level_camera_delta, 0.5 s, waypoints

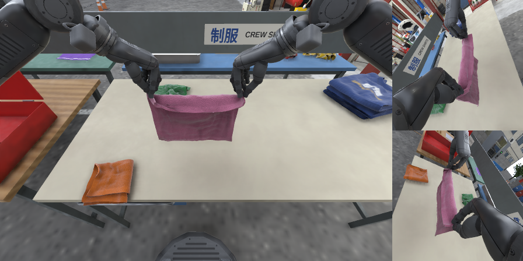R 126 244 354, 0 100 0, -87 0 50, 0, tips 12 39 124, 22 49 125, 8 51 125, -13 47 122, -28 49 109. L -127 244 353, -1 100 0, -87 -1 -50, 0, tips 13 -50 122, 22 -47 125, 4 -53 127, -13 -47 122, -28 -48 109. Base. Head 0 45. Camera 1356, 0 75 66, 100 0 0

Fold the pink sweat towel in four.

R499500501500500500500t509543474i497476487m497487493r500500500l500500500 L499500501500500500501t509463475i496524486m501515491r500500500l500500500
